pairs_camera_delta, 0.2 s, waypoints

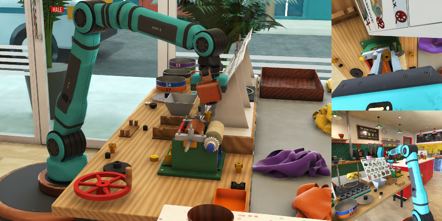R 137 5 1594, -1 95 30, 97 7 -22, 23. Base. Camera 1414, 1 -96 -30

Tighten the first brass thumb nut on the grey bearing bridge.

position x=+1 y=-1 z=+0 rotation rx=+0.0 ry=+13.2 rz=+4.1 grip=-23
